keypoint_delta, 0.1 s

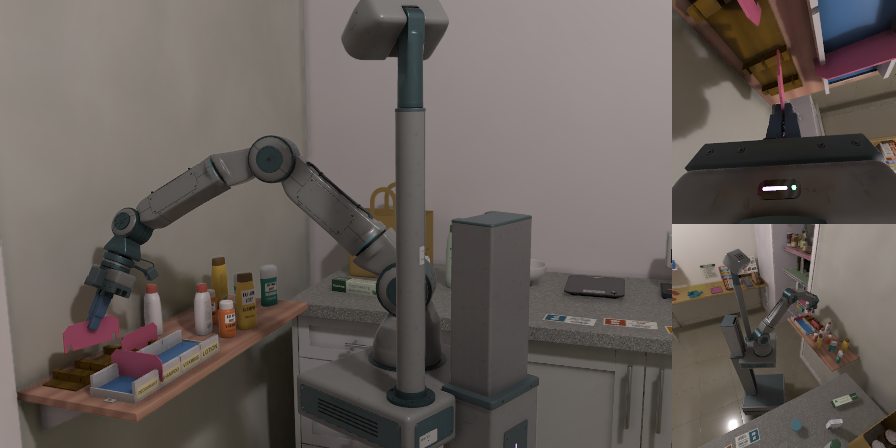R -527 455 1437, -34 86 -37, 75 1 -66, 2. Base. Camera 1501, 0 17 99, 100 2 0

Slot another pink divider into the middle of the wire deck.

R522493494491501514481501516
